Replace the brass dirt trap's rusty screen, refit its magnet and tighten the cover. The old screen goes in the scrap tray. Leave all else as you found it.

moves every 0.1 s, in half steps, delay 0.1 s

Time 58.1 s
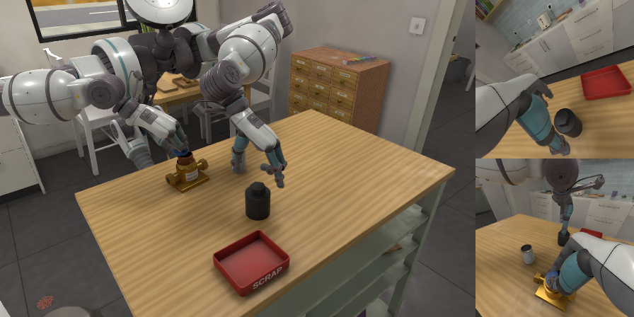C532 R457618466532587538577500437003t521538653i524570655m509554587e303582466 L512621427500600500414500551083t521510653i523374654m507439618e530549548

Rm500500496 Lm500502492
Lm500500494
Rm500500496
Rt502512497i502489496m500501497
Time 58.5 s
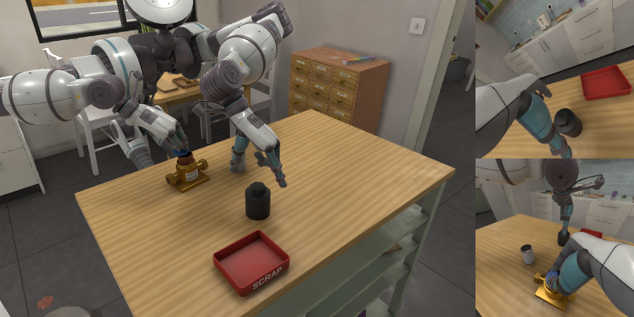C532 R457618466532587538577500437003t521538653i524570655m509554582e303582466 L512621427500600500414500551085t522514652i521371653m508446595e530549548

Rt501507498i501493498 Lt499500500
Rm500501499
hold
hold
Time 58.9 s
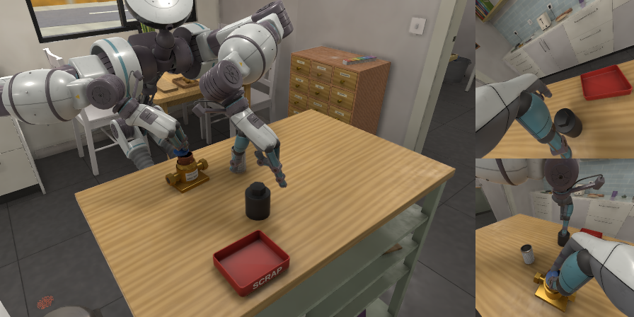C532 R457618466532587538577500437004t521538653i524570655m509555579e303582466 L512621427500600500414500551086t521514652i521371653m508446593e530549548

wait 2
R500480500 Lt500499500i500506502
R500456500 L497500501t500496501i500510502
R500432500t502509498i501491497 L489496513496504503500t500493501i500513501
R501414498500502500500 L479492525493508505500t500491501i500511500
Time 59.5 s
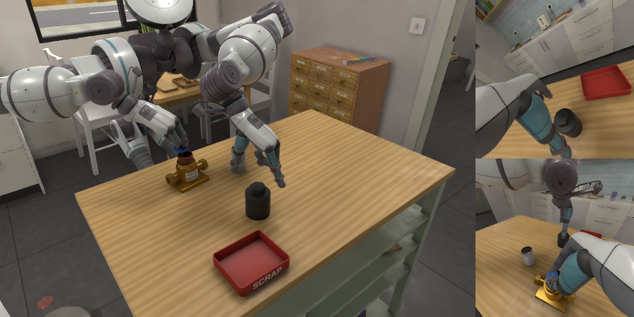C532 R456614466532587538577500436005t521538653i524570655m509556579e303581466 L512621427500600500414500551081t521512652i522377655m508446593e530549548

R499404493500506500500t502510498i502490497 L470488539491510509500t500490501i500510500e538488545
R493408483502512501500t502512497i502488496 L460488549488514512500t500490500i500504500e543486552
R483440467500522500500t502514496i502486495 L453488559486516515500t500489500i500503500e553492564
R476474453500532500500t502516496i502485495 L446486565485518517500t500497500i500504500e556500568
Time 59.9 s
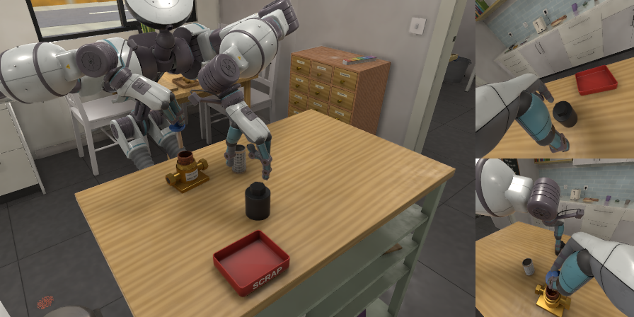C532 R456595464534587537574500433004t521538653i525570655m509556579e305575465 L505619434494600493418499558062t522500654i522390655m508446593e538546556

R475496447500536500500t503517495i503483494 L445490567484520519500i500501500e556508568
R475502446499538502500 L445492567484520519500t500499500e554514567
R475504446499538502500 L444498568484520519500t500495500i500504500e552520566
R475504446499536502500 L444504568484520519500t500489500i501511500m500500496e548526561
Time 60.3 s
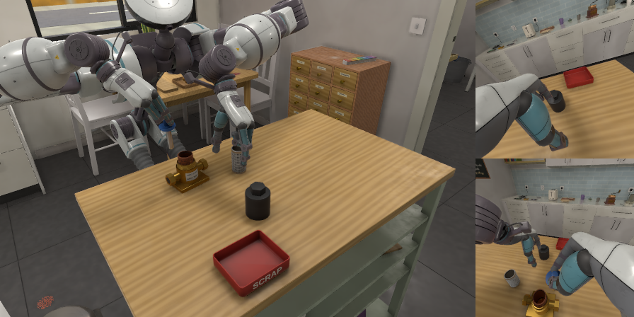C532 R451592452542586528554500416003t521539653i525570655m509556579e302578467 L492616448480597483428498569057t522496654i522392655m508446593e549547571

R475504446499536502500 L445508567484520519500t500499500i500499500m501500500e547536559
R475504446499538502500 L446512565486520520500t500502500m500500501e542542552
R478504449497536501500 L449512559487520518500e537542547
R480504455497532501500 L455510551488518516500e528538538
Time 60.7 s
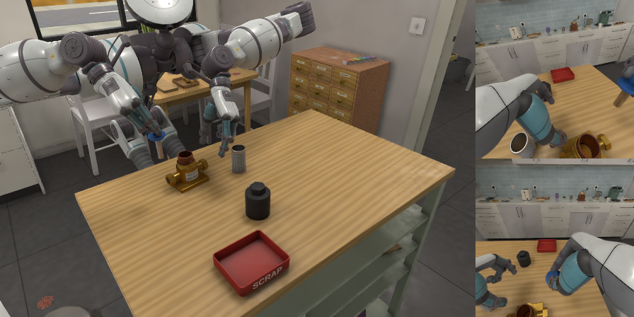C532 R446592440548586515530501404003t521539653i525570655m509556579e301580468 L480617462465590475439498579051t522491654i522394655m509446592e559554583

R485504463499526502500 L465510541489512513500
R488502474499520502500 L474506530493508510500
R494502486499512502500 L487506518497506505500
hold
